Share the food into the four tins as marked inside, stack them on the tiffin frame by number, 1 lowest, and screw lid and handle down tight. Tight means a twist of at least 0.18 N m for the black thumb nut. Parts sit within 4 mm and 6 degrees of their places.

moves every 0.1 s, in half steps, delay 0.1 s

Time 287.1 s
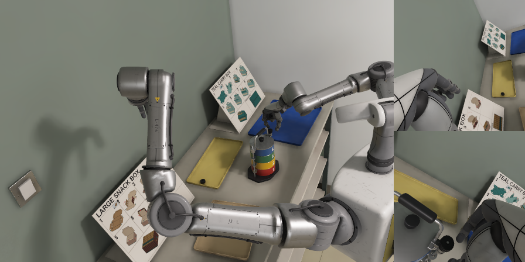C534 R549749600500600499427500568017t515527634i516572635m507547579r489543570e656690576 L442651487500600500517500402104t509510633i525388635m507387635r489387631e456662401

R489496479
R487496475
R478498479t501505500
R479498481t501507500
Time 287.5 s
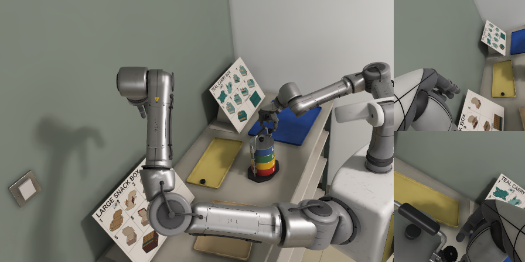C534 R546749597500600500427500568023t514521634i517575635m507547580r489543571e654691577 L442651487500600500517500401104t509510633i525388635m506387635r489387631e456662401

R504498468t502510499e502496499
R532500458t502511499e532488493
R538498477e534490492
R528498504t500499500e516496496
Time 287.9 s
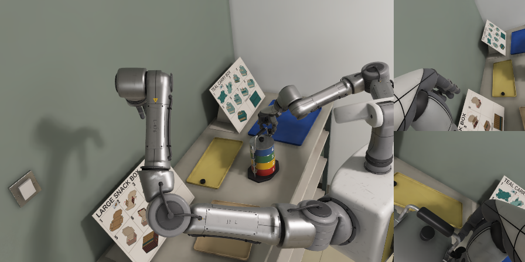C534 R548749591500600500427500568015t515529634i517575635m507547580r489543571e658689576 L441651487500600500517500402104t509510633i525388635m506387635r489387631e456662401

R519498518t499497500e510500498
R520500522i499495499
R527500517i499494499
R523500514i499493499
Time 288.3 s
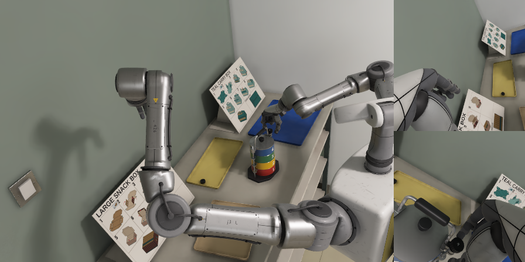C534 R551749594500600500427500568019t515527634i516579636m507547580r489543571e661689575 L441651487500600500517500402104t509510633i525388635m506387635r489387631e456662401

R494498526i500494499
R464498539
R463498520i500501500
R477498492
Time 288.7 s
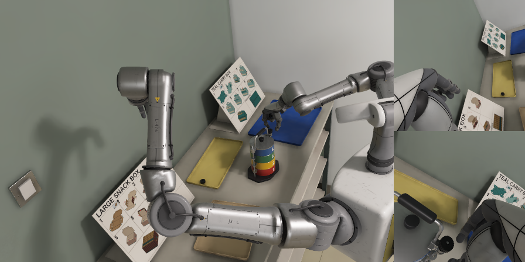C534 R549749600500600499427500568016t515527634i516573635m507546580r489543571e656690576 L442651487500600500517500402104t509510633i525388635m507387635r489387631e456662401

R489498479
R487498475
R480498478t501505499
R478498483t501507499
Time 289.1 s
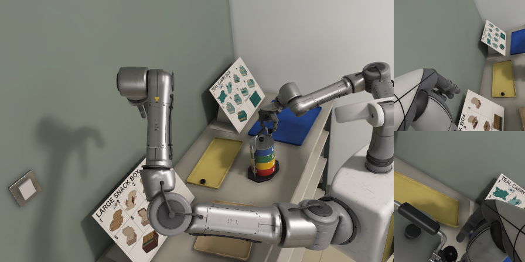C534 R546749597500600500427500568023t514521635i516574635m507547580r489543571e654691577 L442651487500600500517500401104t509510633i525388635m507387635r489387631e456662401

R500498489t502509499
R527498493t502512499
R532498498t502511499
Rt501508499
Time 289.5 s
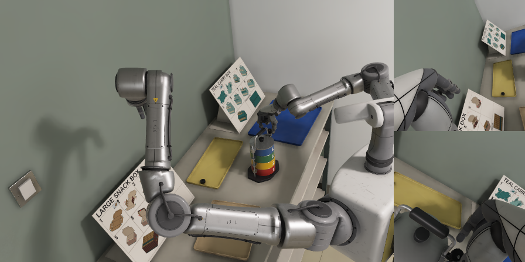C534 R547749595500600500427500568017t515527634i516574635m507547580r489543571e657691576 L441651487500600500517500402104t509510633i525388635m506387635r489387631e456662401

hold
hold
R495498489t500501500
R495498478t500500499
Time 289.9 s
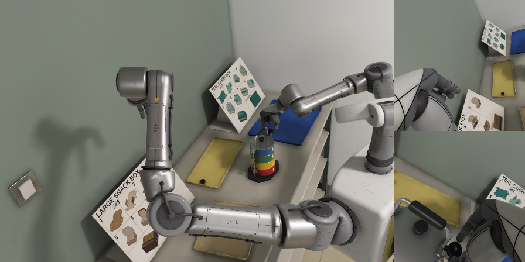C534 R548749595500600500427500568013t515531634i516574635m507547580r489543571e657691576 L441651487500600500517500402104t509510633i525388635m506387635r489387631e456662401

R501498471t500499500e498494501
R513498475t499497500
R517496493t499496501
R515500511
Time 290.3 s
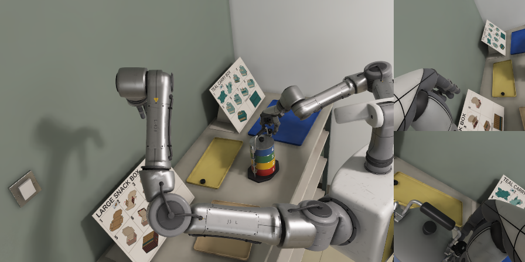C534 R549749591500600500427500568017t515529634i516579636m507547580r489543571e658689575 L441651487500600500517500402104t509510633i525388635m506387635r489387631e456662401

R517500519i500494499
R521500519
R526500515i500493499
R523500514i500492499
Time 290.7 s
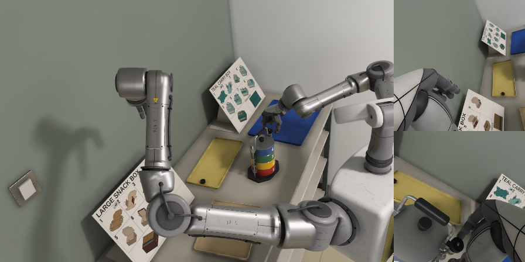C534 R551749594500600500427500568020t515527634i516579636m507547580r489543571e660689575 L441651487500600500517500402104t509510633i525388635m506387635r489387631e456662401

R494498526i501492499
R464498539i501494499
R464500522i500501500
R480500493
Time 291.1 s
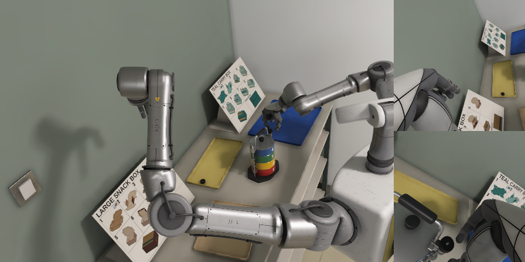C534 R549749600500600499427500568016t515527634i517571635m507547580r489543571e656690576 L442651487500600500517500402104t509510633i525388635m507387635r489387631e456662401

R489498479i499503501
R485496476
R478496479t501505499i500501500
R478498479t501507499
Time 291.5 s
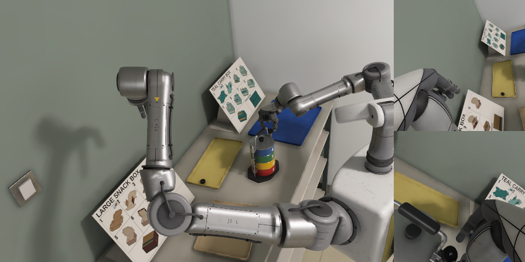C534 R546749597500600500427500568024t514521635i516574636m507547580r489543571e654691577 L442651487500600500517500401104t509510633i525388635m507387635r489387631e456662401

R504498468t502510499
R535498459t502512498e532494493
R540498477t501506499e534490492
R528498504t500499500
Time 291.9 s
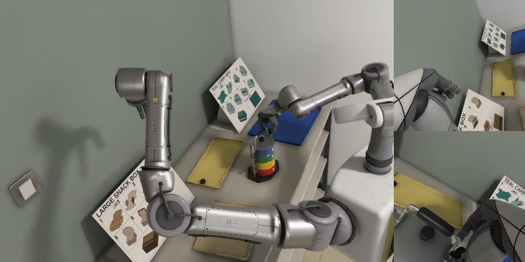C534 R548749591500600500427500568015t515530634i517575635m507547580r489543571e658690576 L441651487500600500517500402104t509510633i525388635m506387635r489387631e456662401

R517500519t499497501
R520500522
R526500515t500498500i499493499
R523498514t500499500
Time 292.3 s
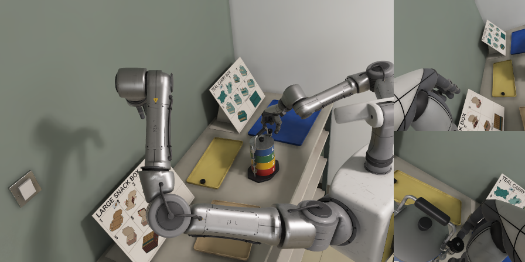C534 R551749594500600500427500568019t515527634i516579636m507547580r489543571e661689575 L441651487500600500517500402104t509510633i525388635m506387635r489387631e456662401

R494498526i500493499
R464498539
R461498521i500501500
R477498492
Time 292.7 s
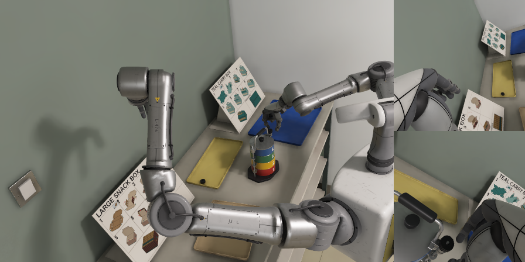C534 R550749599500600499427500568017t515527634i516572635m507546580r489543571e658690576 L442651487500600501517501402104t509510633i525388635m507387635r489387631e456662401

R489498479
R487498475
R480498478t501505499
R479498481t501507499
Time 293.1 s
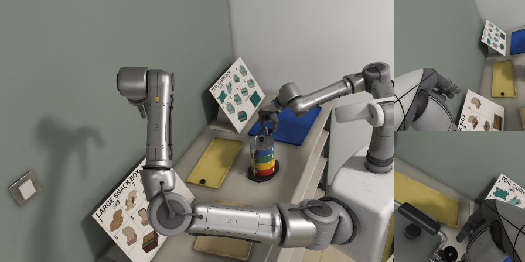C534 R546749597500600500427500568023t514521635i516574635m507547580r489543571e654691577 L442651487500600500517500401104t509510633i525388635m507387635r489387631e456662401

R505498470t502509499e502498499
R532498458t502511499e532488493
R537498476e532494493
R526498504t500499500e514500496
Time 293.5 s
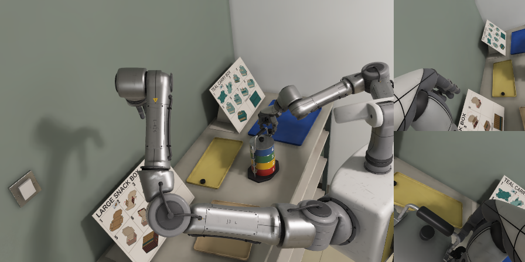C534 R548749591500600500427500568015t515529634i516575635m507547580r489543571e658690576 L441651487500600500517500402104t509510633i525388635m506387635r489387631e456662401

R519500520e510500498
R520500522e514494496
R526500515t500498500i500494499e516498496
R523498514i500493499e514498496
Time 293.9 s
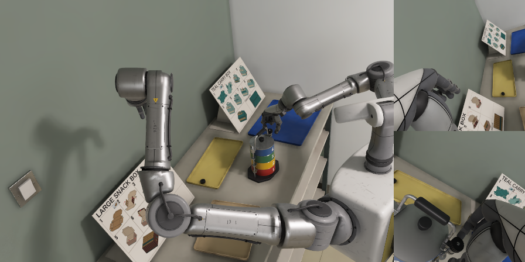C534 R551749594500600500427500568019t515528634i516578636m507547580r489543571e661689575 L441651487500600500517500402104t509510633i525388635m506387635r489387631e456662401

R494498526i500494499
R463498537
R463498520i500500501
R478498494i500502501
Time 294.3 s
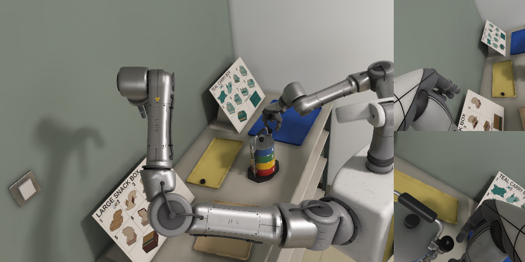C534 R549749600500600499427500568017t515527634i516573635m507547580r489543571e656690576 L442651487500600500517500402104t509510633i525388635m507387635r489387631e456662401

R489498479
R487498475
R480498478t501505500
R479498481t501507500
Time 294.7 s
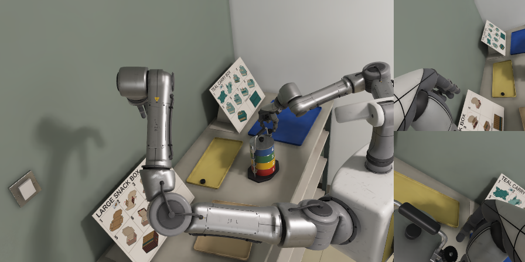C534 R546749597500600500427500568023t514521634i516575636m507547580r489543571e654691577 L442651487500600500517500401104t509510633i525388635m507387635r489387631e456662401

R504498468t502509500
R533498460t502511499
R538498477t501506499
R526498504t500499500
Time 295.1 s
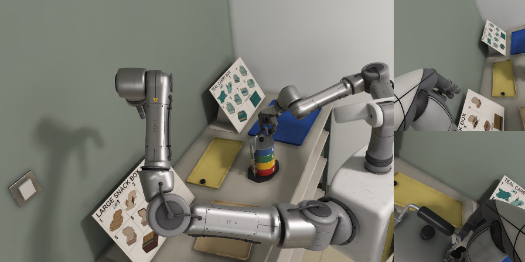C534 R547749592500600500427500568016t515528635i516575636m507547580r489543571e656691576 L441651487501600500517500402104t509510633i525388635m506387635r489387631e456662401

R519500518
R519500520i499495499e514492496
R526500515t500498500i500494499e517488495
R524498510i500493499
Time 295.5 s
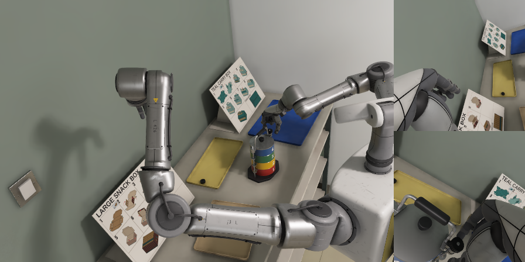C534 R551749594500600500427500568019t515528634i516579636m507547580r489543571e661689575 L441651487500600500517500402104t509510633i525388635m506387635r489387631e456662401

R494498502i500493499
R467500499
R466498497i500496499
hold
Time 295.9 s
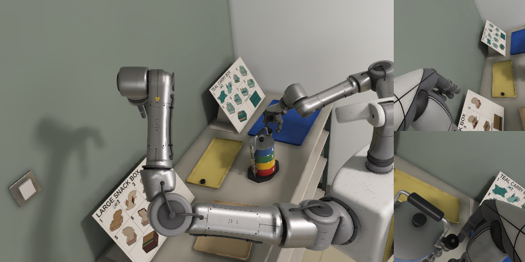C534 R549749595500600500427500568017t515527634i516573635m507546580r489543571e657690576 L442651487500600500517500402104t509510633i525388635m507387635r489387631e456662401

R499498498i500502500
hold
Ri500503501
hold
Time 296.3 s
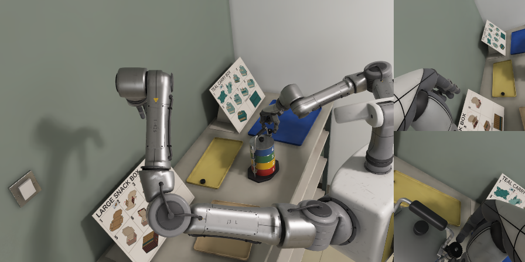C534 R548749595500600500427500568017t515527634i516573635m507547580r489543571e657690576 L441651487500600500517500402104t509510633i525388635m506387635r489387631e456662401

R498498494i500501500
R493498483
R498496475
R510496472
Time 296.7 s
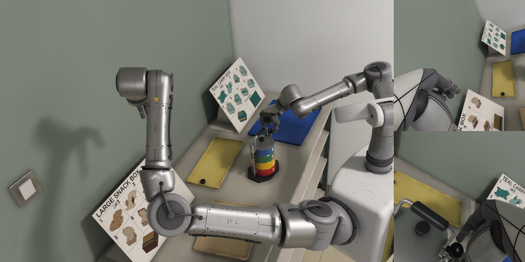C534 R547749593500600500427500568018t515527634i516574635m507547580r489543571e656690576 L441651487500600500517500402104t509510633i525388635m507387635r489387631e456662401

R517498484
R514500503
R513500516i500495500
R517500521i500494500
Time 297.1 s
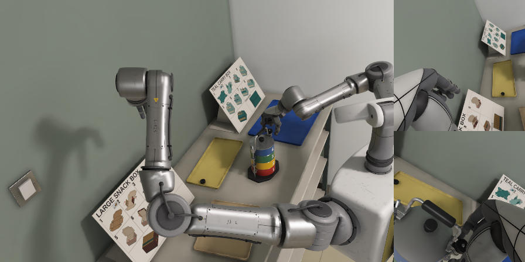C534 R549749591500600500427500568020t515527634i517579636m507547580r489543571e658690575 L441651487500600500517500402104t509510633i525388635m506387635r489387631e456662401

R523500519i500493499
R528498514i500492499
R510498520i500491498
R478498535
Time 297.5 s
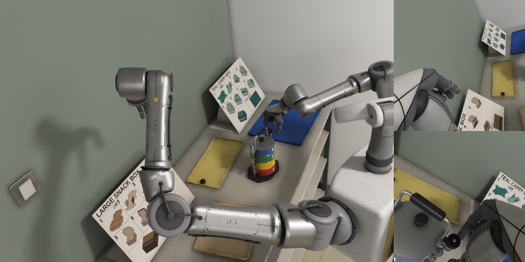C534 R553749595500600500427500568018t515526634i516575636m507547580r489543571e662689575 L441651487500600500517500402104t509510633i525388635m507387635r489387631e456662401

R461498531i500498500
R470498506i500503501
R485498485
R488496477
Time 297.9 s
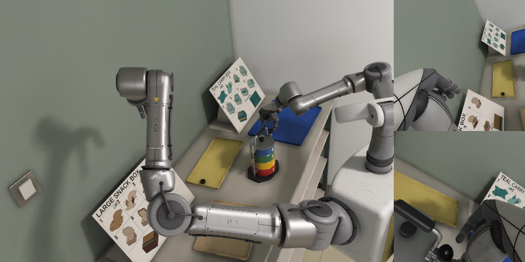C534 R548749600501600499427501568019t514525635i517572635m507547580r489543571e656690576 L441651488500600500517500402104t509510633i525388635m506387635r489387631e456662401

R482496477t501504499
R474498480t501506499e472498505
R490498476t501508499e490496502
R523498462t502511499
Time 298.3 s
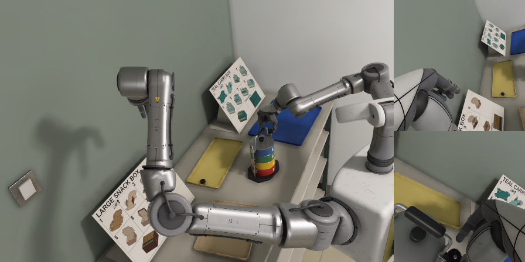C534 R544749596500600500427500568025t513520635i517574636m507547580r489543571e653690577 L442651487500600500517500402104t509510633i525388635m507387635r489387631e456662401

R540498466t502510499
R533498491t500502500
R521498513t500498500
R517500521t499496500i499496499
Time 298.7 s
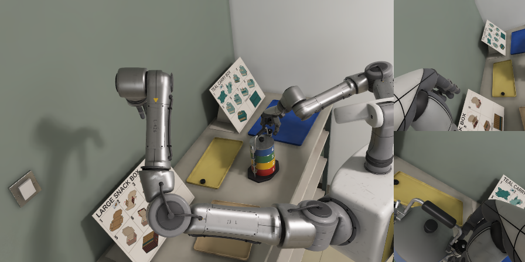C534 R549749591500600500427500568016t515530634i517578636m507547580r489543571e658690576 L441651487500600500517500402104t509510633i525388635m507387635r489387631e456662401

R523500519i499494498
R528500514i499493498
R512498519
R478498535i500494499
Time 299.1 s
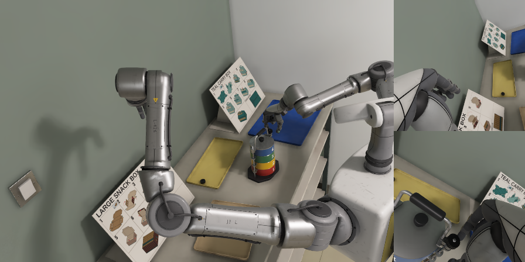C534 R553749595500600500427500568019t515527634i516577635m507547580r489543571e661689575 L441651487500600500517500402104t509510633i525388635m506387635r489387631e456662401

R459498532i500499500
R468500507i500501501
R484498483i500502501
R490496476
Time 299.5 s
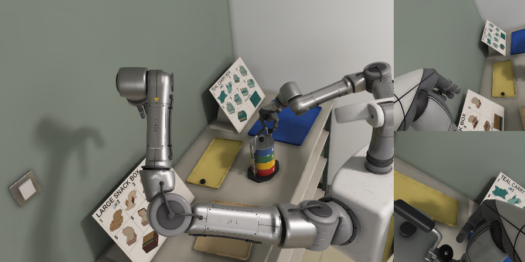C534 R547749600501600499427501568021t514524634i516574635m507546580r489543571e656690576 L441651488500600500517500401104t509510633i525388635m506387635r489387631e456662401

R484496477t501504500
R475498482t501506500e472500505
R488498477t501508500
R521498461t502511499
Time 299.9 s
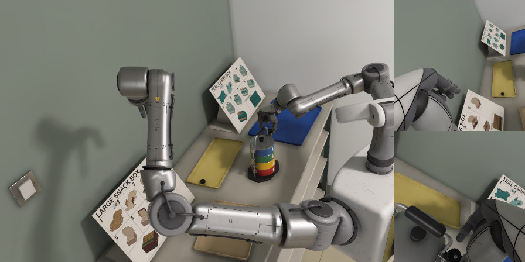C534 R545749596500600500427500568025t513519635i516575635m507546580r489543571e653691577 L442651487500600500517500402104t509510633i525388635m507387635r489387631e456662401

R540498466t502510499
R535498490t500502499
R521498513t500498500
R517500521
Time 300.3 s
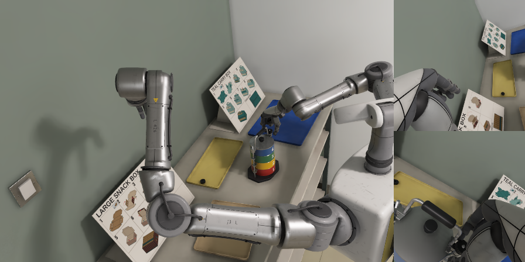C534 R549749591500600500427500568016t515530634i517578636m507547580r489543571e658690576 L441651487500600500517500402104t509510633i525388635m507387635r489387631e456662401

R523502519t500497500i500494499
R528500514i500493499
R512498519i500493499
R477498533i500494499
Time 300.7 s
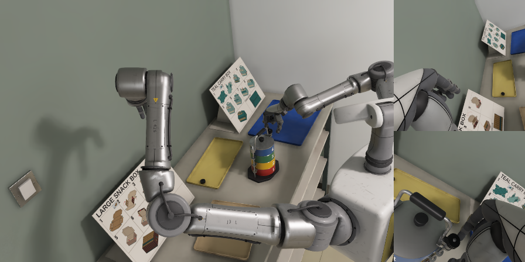C534 R553749595500600500427500568019t515527634i516577636m507547580r489543571e661689575 L441651487500600500517500402104t509510633i525388635m506387635r489387631e456662401

R461498531i500499500
R468500507i500501500
R485498485i500502500
R490496476
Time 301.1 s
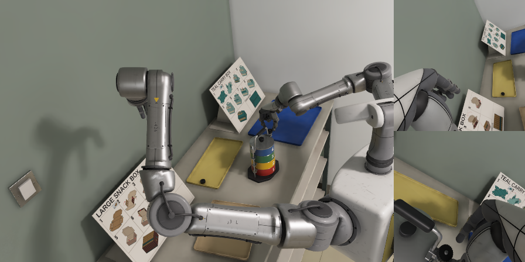C534 R547750600501600499427501568020t514524634i516573635m507547580r489543571e656690576 L441651488500600500517500401104t509510633i525388635m506387635r489387631e456662401

R484498477t501504500
R474498480t501506500e470502506
R487498475e488496503
R521498461t502511499
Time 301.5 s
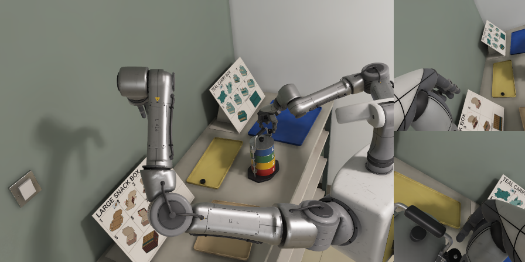C534 R544749596500600500427500568025t513519635i516574635m507547580r489543571e653690577 L442651487500600500517500402104t509510633i525388635m507387635r489387631e456662401

R541500468t502510498
R534498492t501502499
R522498512t500498500
R519500520t499496501
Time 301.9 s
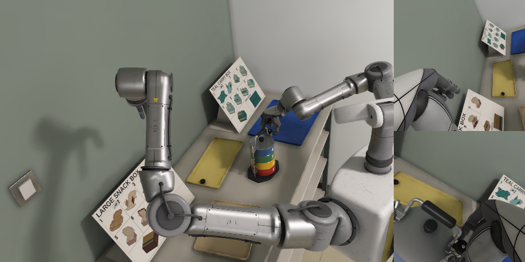C534 R549749591500600500427500568016t515530633i517579636m507547580r489543571e658690575 L441651487500600500517500402104t509510633i525388635m507387635r489387631e456662401

R523502519i499494500
R527500513
R511498506i500493499
R478498500i500494499
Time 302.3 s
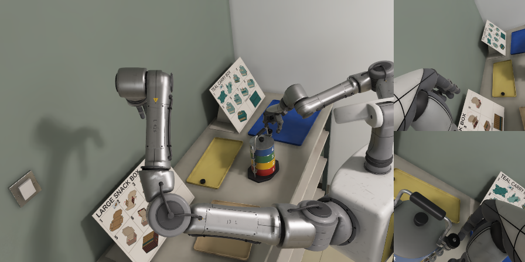C534 R553749595500600500427500568019t515527634i516577636m507547580r489543571e662689575 L441651487500600500517500402104t509510633i525388635m507387635r489387631e456662401

R462498498
hold
Ri500499500
R504498498i500502500
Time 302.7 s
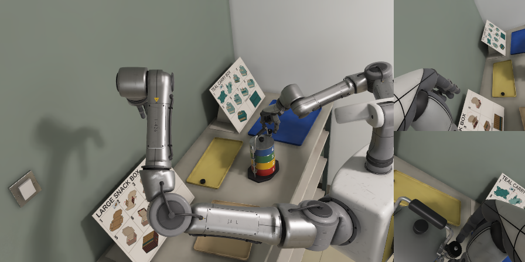C534 R548749595500600500427500568017t515527634i516572635m507546580r489543571e657690576 L441651487500600500517500402104t509510633i525388635m506387635r489387631e456662401

hold
Ri500502500
R499498498
R495498489
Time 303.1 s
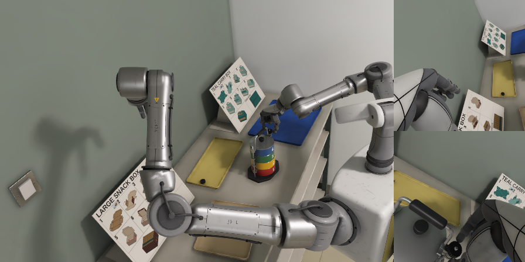C534 R548749595500600500427500568018t515527634i516574635m507547580r489543571e657690576 L442651487500600500517500402104t509510633i525388635m507387635r489387631e456662401

R495498478
R504498472
R513498475
R515498494
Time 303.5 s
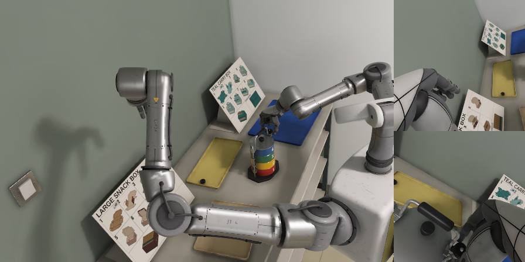C534 R548749592500600500427500568018t515527634i516574635m507547580r489543571e657691576 L441651487500600500517500402104t509510633i525388635m506387635r489387631e456662401

R514498512
R517498519i500494499
R521500519i500493499
R526500515i500492499
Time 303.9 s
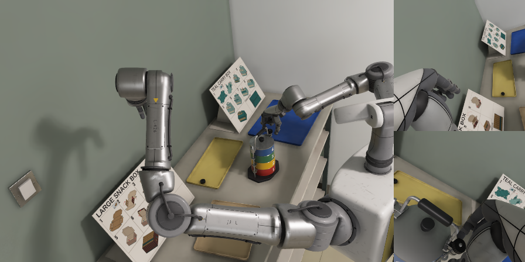C534 R550749593500600500427500568020t515527634i516579636m507547580r489543571e659690575 L441651487500600500517500402104t509510633i525388635m506387635r489387631e456662401

R524500511i500492499e509492496
R495498504i500492499
R467498499i501494499
R466500497
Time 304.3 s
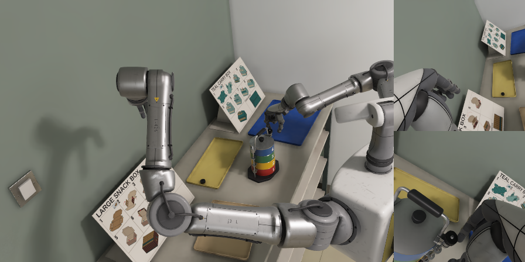C534 R552749596500600500427500568017t515527634i516573635m507546580r489543571e659689575 L442651487500600500517500402104t509510633i525388635m507387635r489387631e456662401

hold
Ri500501500
Ri499504501
hold
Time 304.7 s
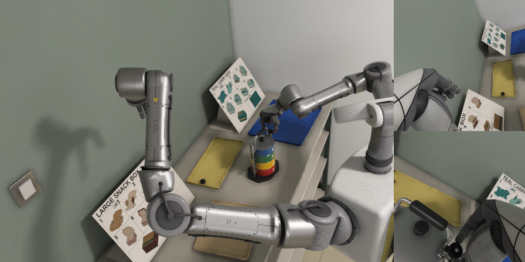C534 R548749595500600500427500568016t515527634i517571635m507547580r489543571e657690576 L441651487500600500517500402104t509510633i525388635m506387635r489387631e456662401

R502498499
R500494500t500498500i500504500
R502486499t499496500i500505500
R502468499
